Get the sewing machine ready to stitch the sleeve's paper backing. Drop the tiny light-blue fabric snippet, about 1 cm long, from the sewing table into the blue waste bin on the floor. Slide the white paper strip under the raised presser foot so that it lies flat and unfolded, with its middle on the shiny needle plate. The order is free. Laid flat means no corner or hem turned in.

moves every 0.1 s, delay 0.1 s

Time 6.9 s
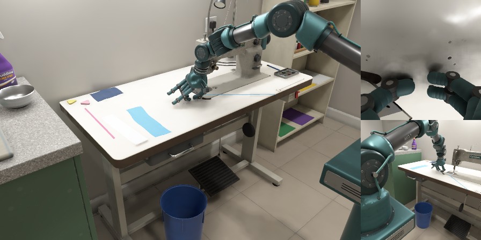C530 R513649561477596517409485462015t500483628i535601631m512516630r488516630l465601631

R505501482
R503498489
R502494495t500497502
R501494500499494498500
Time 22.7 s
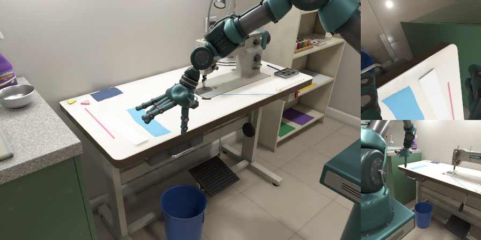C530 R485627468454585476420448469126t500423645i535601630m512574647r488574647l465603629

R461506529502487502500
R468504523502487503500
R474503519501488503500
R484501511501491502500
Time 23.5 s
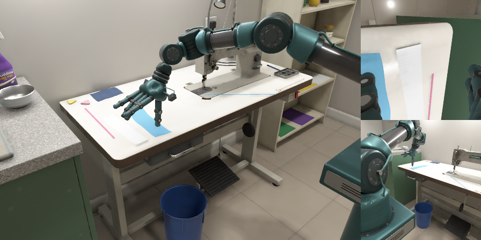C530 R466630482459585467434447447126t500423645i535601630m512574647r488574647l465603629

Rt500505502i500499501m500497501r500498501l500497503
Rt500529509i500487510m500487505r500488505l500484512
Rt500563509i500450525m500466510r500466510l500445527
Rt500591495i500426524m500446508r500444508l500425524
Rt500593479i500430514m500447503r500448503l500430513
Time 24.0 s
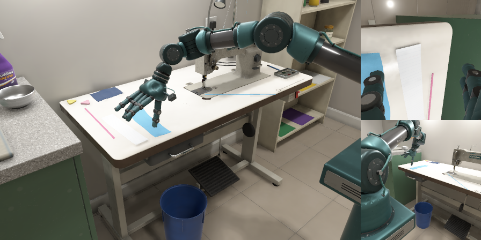C530 R466630482458585467434447447099t500444652i535585642m512561652r488561652l465584643

Ri500455503m500465499
Rl500480499
Ri500490499m500498500r500497500l500492499
Rt500520487i500491499l500492499
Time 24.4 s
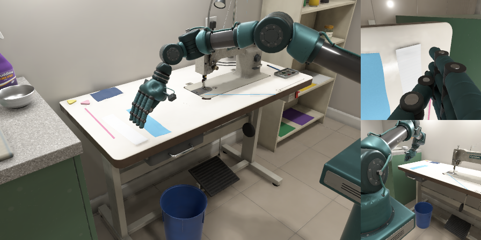C530 R466630482458585467434447447000t500516645i535518657m512520657r488520657l465517656

R500505503t500517488i500494499r500494500l500494499
R499516507499500501500t500517488m500493500r500493500
R498526511498499502500t500515488i500501500
R497530512498499502500t500517487i500502500m500494500r500487499
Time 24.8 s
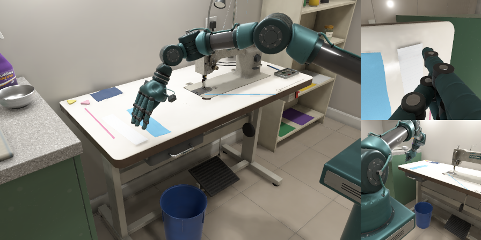C530 R466632483458585467434447447000t500519643i535508656m512525658r488525658l465510656

R498529511498499502500t500516487i500504501m500495500r500487499
R498526509498499502500t500517486m500493499
R499522506498498502500t500518485m500493499
R499516503498498503500t500517485i500504501m500495500
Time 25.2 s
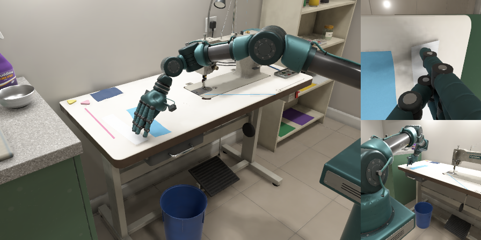C530 R465644487456582464436443448000t500518644i535508656m512524658r488523658l465510655

R500510502t500516486i500503500m500495500
R500507501t500518485i500502500m500493500
Ri500497499m500490499r500488499
Rt500520486i500496499m500488499l500497500
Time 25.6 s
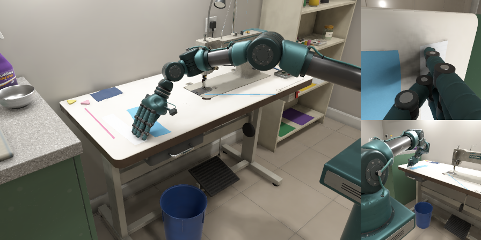C530 R464647488454580461439440448000t500517643i535512656m512524658r488522658l465511656

Rt500518487i500498499
Rt500522485i500496499m500487498l500496499
Rt500521485i500498499r500490499l500497499
R500506501500501499500t500522484i500496498
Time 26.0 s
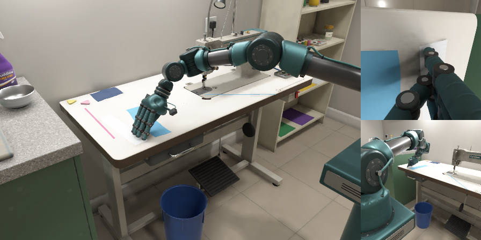C530 R464647488454580461439440448000t500517644i535511656m512522658r488522658l465512656

R494505507499505501500t500521486i500499498m500487498r500489498l500495498
R486504515497509504500i500496498r500487498l500494498
R480504521496513506500i500499498r500488498l500494498
R477505524495515508500t500519487i500498497r500488498l500494498
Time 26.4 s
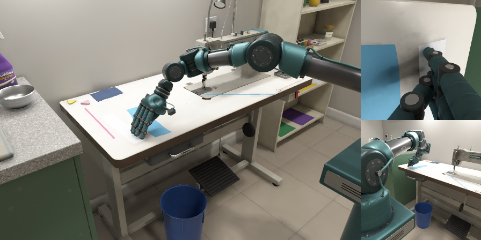C530 R462647490450578462438437453000t500518644i535511655m512522658r488521658l465510655

R477505525495517508500t500519487i500498498l500495499
R477505526495518508500t500518488i500496498l500496499
R478505526496518508500t500519487i500498500
R479505526497518508500t500518488l500493499
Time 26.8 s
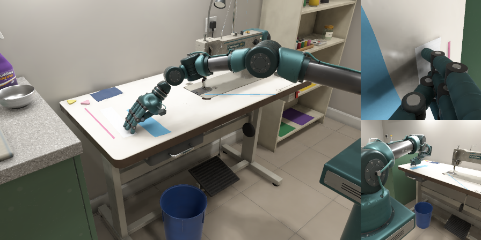C530 R453647500435569469437428471000t500518644i535508653m512523658r488521657l465511655

R480504526498519506500t500520487i500497500
R480504525499519505500t500518488i500496500
R482504524499519504500t500519487i500495500l500492498
R485505524500520503500t500517489i500495500
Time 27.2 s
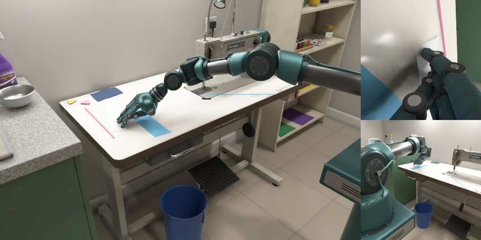C530 R445648510423562484439421488000t500519644i535508654m512523658r488522657l465510656

R488505524500520502500t500519487i500497500
R491505524500520502500t500518488i500498500
R495505526500520501500t500519487i500498500
R497505525500520501500t500518488i500498500
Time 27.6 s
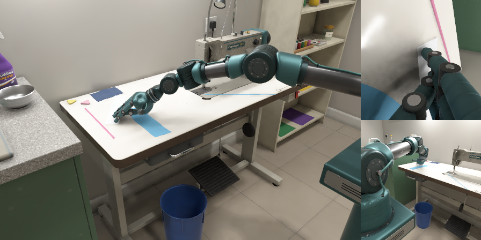C530 R439648520419558504442419504000t500519644i535509655m512523658r488522657l465510656

R501504527500521501500t500519487
R505504529501521501500t500518488
R509504529501520500500t500519487l500492498
R513504529500520499500t500518488
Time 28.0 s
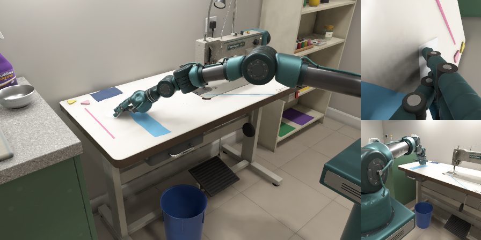C530 R439648531421556526447417518000t500519644i535509656m512523658r488522657l465510656

R517503529499520498500t500519487i500497499l500492497
R521503528498520497500t500518488
R525503526497520495500t500519487
R529502523496519494500t500518488l500492498
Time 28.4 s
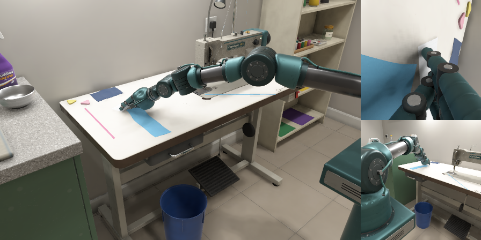C530 R445648542431557545453418532000t500519644i535509656m512523658r488522657l465509655

R533501518494518492500t500519487i500497499
R537501515492516491500t500518488
R541500512490515490500t500519487
R545500511489514490500t500518488
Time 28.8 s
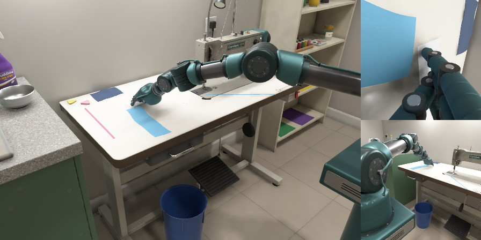C530 R458647550448566554455425548000t500519644i535509655m512523658r488522657l465509655

R547500508488512490500t500519487
R547500508488509491500t500518488
R547500510487507491500t500519487
R546500512487505491500t500518488l500494499
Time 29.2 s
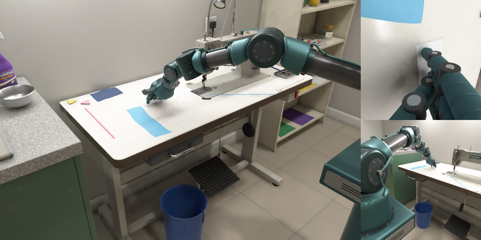C530 R475647554464578551456438564000t500519644i535509655m512523658r488522657l465508655

R543500513488503492500t500519487l500495499
R540501515489502493500t500518488i500499500l500496499
R537500517490502492500t500519487
R532500518490501490500t500518488
